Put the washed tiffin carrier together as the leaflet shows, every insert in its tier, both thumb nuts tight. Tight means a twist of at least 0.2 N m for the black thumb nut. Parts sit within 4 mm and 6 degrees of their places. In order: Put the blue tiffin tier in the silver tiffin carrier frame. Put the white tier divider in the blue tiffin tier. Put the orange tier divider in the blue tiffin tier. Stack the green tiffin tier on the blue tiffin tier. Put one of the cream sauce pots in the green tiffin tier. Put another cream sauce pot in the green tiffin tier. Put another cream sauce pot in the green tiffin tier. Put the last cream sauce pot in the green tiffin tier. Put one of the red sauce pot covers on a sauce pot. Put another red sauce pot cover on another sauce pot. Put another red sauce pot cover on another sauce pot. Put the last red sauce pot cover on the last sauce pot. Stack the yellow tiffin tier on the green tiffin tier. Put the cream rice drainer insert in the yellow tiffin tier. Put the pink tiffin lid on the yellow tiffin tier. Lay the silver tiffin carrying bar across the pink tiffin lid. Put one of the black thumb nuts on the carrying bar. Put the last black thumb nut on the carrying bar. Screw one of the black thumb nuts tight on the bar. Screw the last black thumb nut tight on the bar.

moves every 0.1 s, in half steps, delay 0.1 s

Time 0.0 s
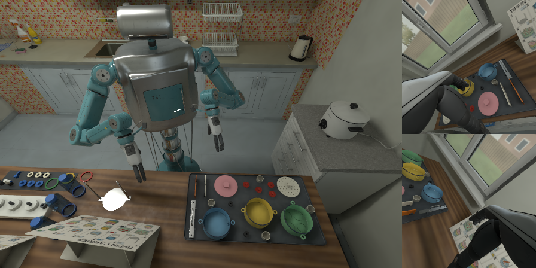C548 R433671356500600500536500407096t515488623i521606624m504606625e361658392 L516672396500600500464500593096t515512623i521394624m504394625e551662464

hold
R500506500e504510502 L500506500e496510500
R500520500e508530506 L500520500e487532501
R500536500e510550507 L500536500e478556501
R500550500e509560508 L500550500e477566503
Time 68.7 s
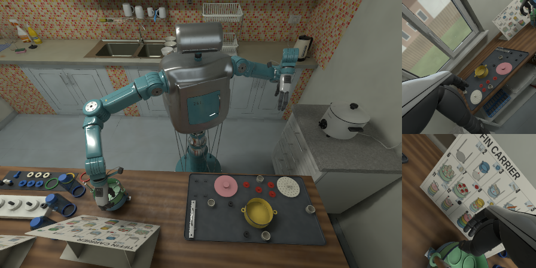C548 R395712338499597523491523403020t515529624i522564625m504565625e375642417 L602646441500600500510500599096t515512623i521394624m504394625e622649513

R571514518481532494500
R569516517479530493500
R560522513484526493500
R540534509489518495500
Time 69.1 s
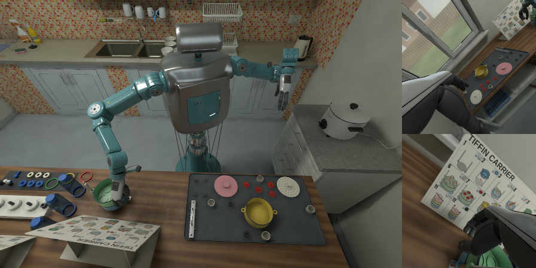C548 R410715342506599509471510405020t515529624i522564625m504565625e375648422 L602646441500600500510500599096t515512623i521394624m504394625e622649513

R522534505495510498500
hold
hold
hold
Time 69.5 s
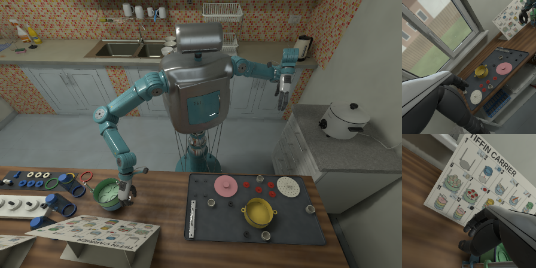C548 R414720342508600504465507407020t515529624i522564625m504565625e378657423 L602646441500600500510500599096t515512623i521394624m504394625e622649513

hold
Rt500499500i499502501m500499500
Rt500490502i499512503m501492494
Rt500476502i497527502m502480476
Rt500466499i495533498m502479459
Rt500469497i495527496m502489463
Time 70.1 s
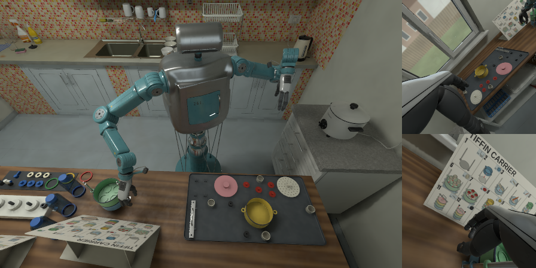C548 R414720342508600505465507407038t515513627i519585628m505549608e378656423 L602646441500600500510500599096t515512623i521394624m504394625e622649513

Ri497515496m501500476
Rm500501489
hold
Rm500500498
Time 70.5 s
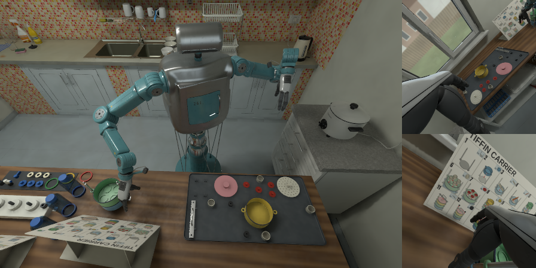C548 R414720342508600505465507407071t515489623i516605624m506544576e378656423 L602646441500600500510500599096t515512623i521394624m504394625e622649513

hold
B501501502
B504506508
B509515519
R504500500 B514524530
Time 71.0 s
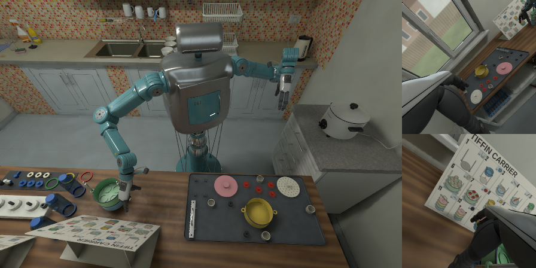C548 R416721341509600505466507406071t515488623i516605624m506544574e380656422 L603646442500600500509500600096t515512623i521394624m504394625e623649514

B519532541
B523540550
B526546557
B528551564
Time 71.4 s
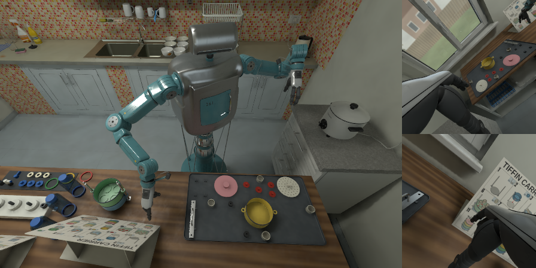C548 R448721331508600506477507403071t515488623i516605624m506544574e403657407 L623646454500600500497500600096t515512623i521394624m504394625e634649527

B530555569
B531557572
B532558573
B532559574
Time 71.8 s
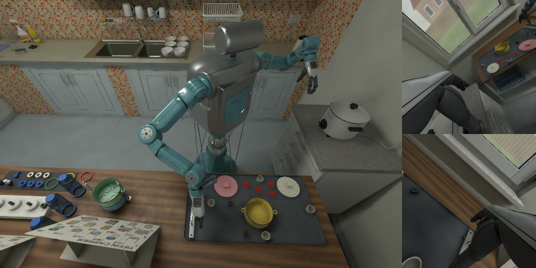C548 R508721324506600507498507400071t515488623i516605624m506544574e447657389 L653646480500600500477500597096t515512623i521394624m504394625e648649554

B531557572
B529554568
B527549562
B525544555
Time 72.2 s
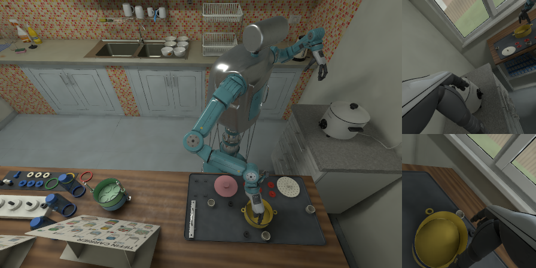C548 R571721330504600508520507402071t515488623i516605624m506544574e497657379 L679646513500600500456500590096t515512623i521394624m504394625e657649584

B521537547
B517530538
B513521528
B508513517
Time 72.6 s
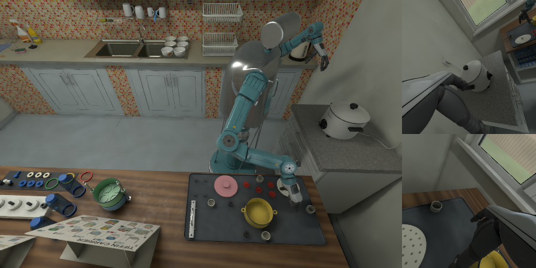C548 R612720341503600509534507406071t515488623i516605624m506544574e532657380 L691647539500600500443500582096t515512623i521394624m504394625e660649606

hold
hold
hold
hold
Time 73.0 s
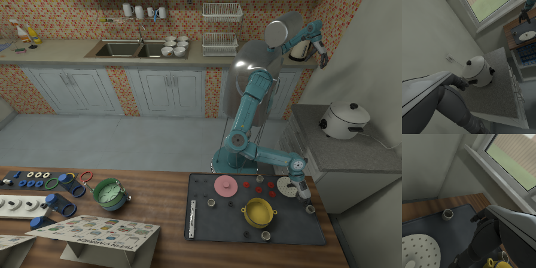C548 R620720344503600509537507407071t515488623i516605624m506544574e539657380 L693646544500600500441500581096t515512623i521394624m504394625e660649610

hold
hold
hold
hold
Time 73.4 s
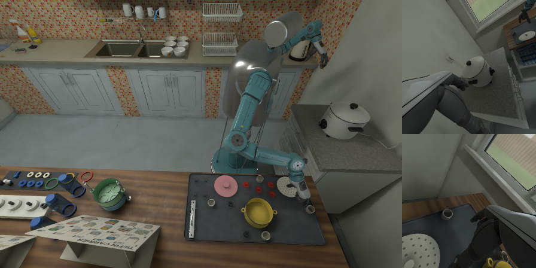C548 R620721344503600509537507407071t515488623i516605624m506544574e538657380 L693646544500600500441500581096t515512623i521394624m504394625e660649610

hold
hold
hold
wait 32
R518510493499504497500t500508502i499490502
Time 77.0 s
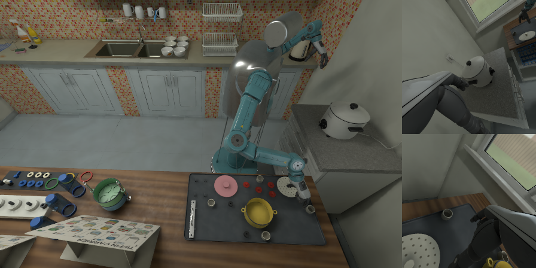C548 R620721344503600509537507407071t515488623i516605624m506544574e539657380 L693646544500600500441500581096t515512623i521394624m504394625e660649610

R540520485498508495500t500514502i499485502
R558530477498512490500t500515501i500484501
R568534475496514489500t500510500i500488500
R570534476496514489500t500508499i500489500
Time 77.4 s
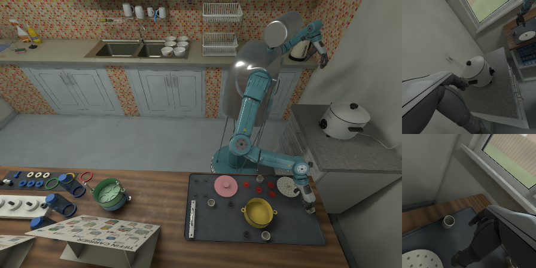C548 R629725340508599508531505405049t515503625i515589625m506544574e545664382 L693646544500600500441500581096t515512623i521394624m504394625e660649610

R567532477496514489500t500510500i500495500
R555526480496512489500t500509500i500495500
R539518486497508492500t500504500i500497500
R520510494t500502500
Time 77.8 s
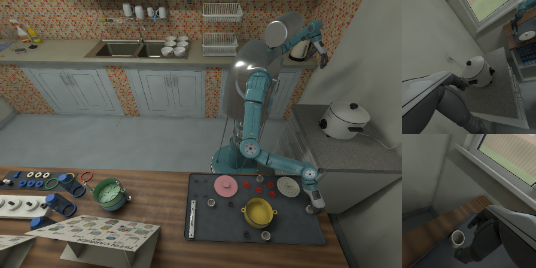C548 R642731336516599504522501403034t515513625i515581626m506544574e559674385 L693646544500600500441500581096t515512623i521394624m504394625e660649610

Ri500496500
Rt501512498i501487498m500500498
Rt500501500i500498500m500499500
Ri500504500m500500501
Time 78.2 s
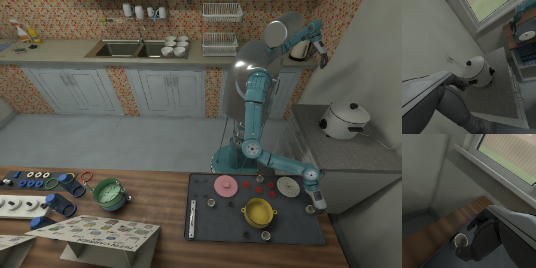C548 R643732336517599504522500402024t515519624i515572625m506544573e562676386 L693646544500600500441500581096t515512623i521394624m504394625e660649610

Rm500500501
R500502500t500498500
R499516497
R499532497
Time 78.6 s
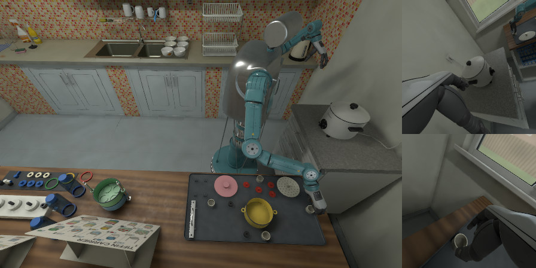C548 R643732335517599504522500402031t515515625i515578625m506543574e562676386 L693646544500600500441500581096t515512623i521394624m504394625e660649610

R500538500
R501532503
R500518500
hold
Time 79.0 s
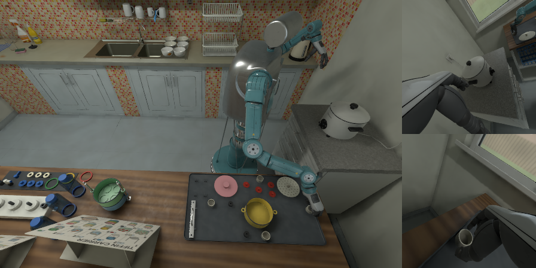C548 R643739335517599504522500402031t515515624i515578625m506543574e564678388 L693646544500600500441500581096t515512623i521394624m504394625e660649610

R500500500
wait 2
Rt500506500i500495500
hold
Ri500495500
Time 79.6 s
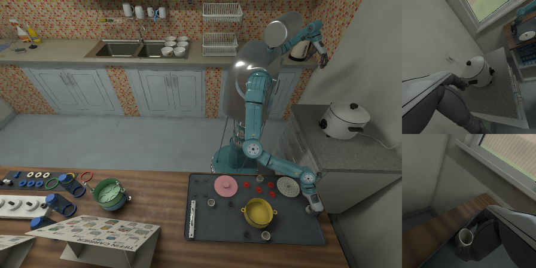C548 R643739335517599504522500402025t515519625i515575625m506543574e564678388 L693646544500600500441500581096t515512623i521394624m504394625e660649610

Rt500505500i500496500
Rt500504500i500496500
Rt500504500i500496500
Rt500501500i500499500
Rt500505499i500496499m500500499
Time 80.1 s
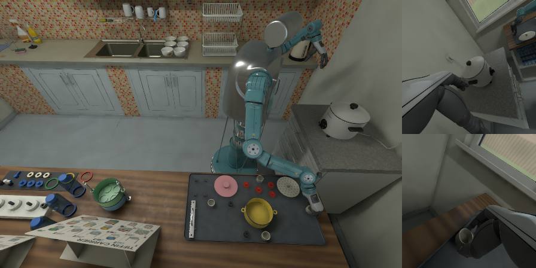C548 R643739335517599504522500402019t515523625i515571625m506543574e564678388 L693646544500600500441500581096t515512623i521394624m504394625e660649610

Rt501509498i501491498m500500497
Rt501512497i501489497
R495490496m500500497
R489472491i501489498m500500497
R471456481m500500497
R453448468m500500497
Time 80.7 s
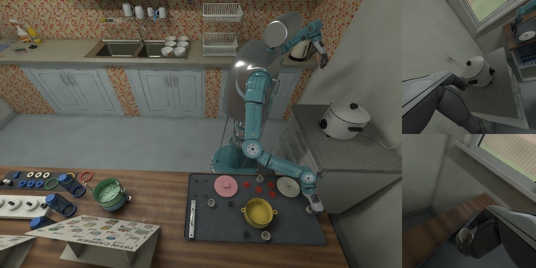C548 R642737334517599503522500402017t515525624i515570625m506544570e563677387 L693646544500600500441500581096t515512623i521394624m504394625e660649610

R440446458m500500497e446450470
R436446457e445444471
R445452461m500500497e453450477
R458462471e465460485
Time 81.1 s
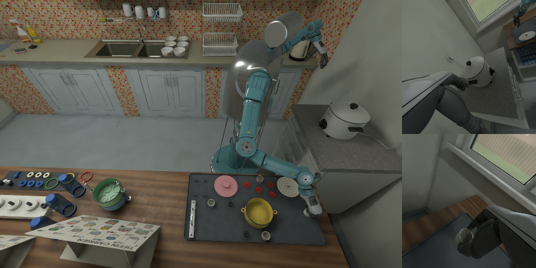C548 R629725326517599503522500402017t515525624i515570625m507544566e550665381 L693646544500600500441500581096t515512623i521394624m504394625e660649610

R473476482
Rm500501498
hold
hold
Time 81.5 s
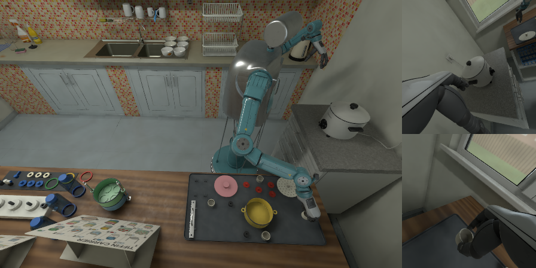C548 R625720322517598504522500402017t515525624i515570625m507544564e547662380 L693646544500600500441500581096t515512623i521394624m504394625e660649610

hold
hold
B499498495
B498494485
B497489474
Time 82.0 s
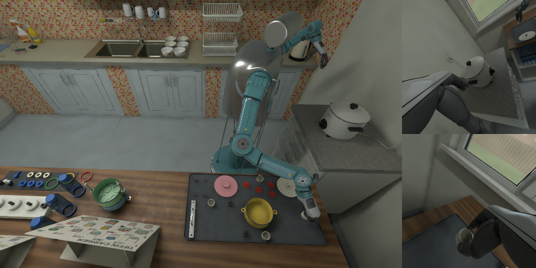C548 R622720322517599503521500402017t515525624i515570625m507545563e544662380 L693646543500600500442500581096t515512623i521394624m504394625e661649608

R497502497501500498500 B496485464
B494481455
B492478446
B491475439
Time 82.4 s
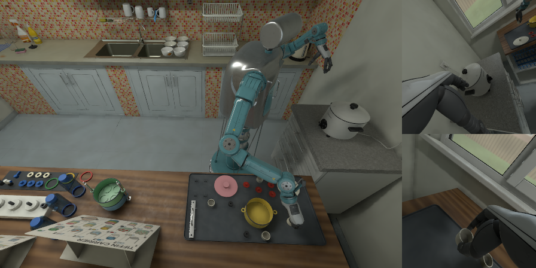C548 R596720313518598501509500400017t515525624i515570625m507545563e522662380 L692646524500600500452500588096t515512623i521394624m504394625e669649591

B491473432
B490471428
Rt500510498i502488498 B489470424
B489469422
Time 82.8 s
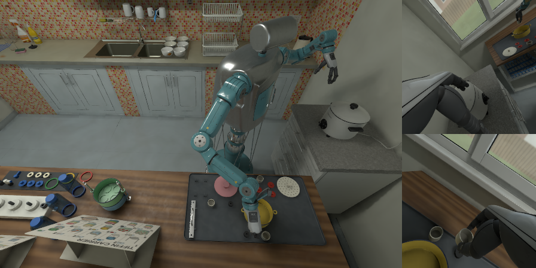C548 R553721306518598498491500400017t515525624i515570625m507545563e497662385 L687646496500600500468500595096t515512623i521394624m504394625e675649569

B489469421
B489469422
B489470425
B489471429
